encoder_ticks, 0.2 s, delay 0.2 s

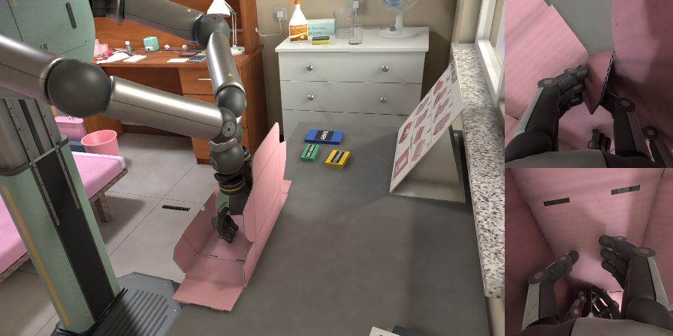R joints 76 7 -116 62 -55 4 -30, 561 -37 781, -1 9 -100, -100 4 1, 33, tips 0 -25 144, 23 24 145, 0 26 147, -23 27 147. L joints 69 18 -104 77 -54 -32 -77, 584 77 782, 33 2 -94, 71 -66 24, 0, tips 0 4 143, 23 -8 145, 0 -12 145, -23 -15 140. Torso joints 812. Base. Camera 935 -779 1439, -35 80 -49, 93 35 -10
2916,2129,730,2751,1420,2088,1708,33,0,-25,144,23,24,145,0,26,147,-23,27,147,2828,2251,865,2922,1430,1685,1169,0,0,4,143,23,-8,145,0,-12,145,-23,-15,140,812,0,0,2048

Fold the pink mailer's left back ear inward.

2984,2198,751,2877,1397,2087,1749,45,0,-34,145,23,29,147,0,29,147,-23,28,147,2820,2246,858,2917,1445,1678,1166,0,0,-17,129,23,5,140,0,0,141,-23,-13,144,811,0,0,2048
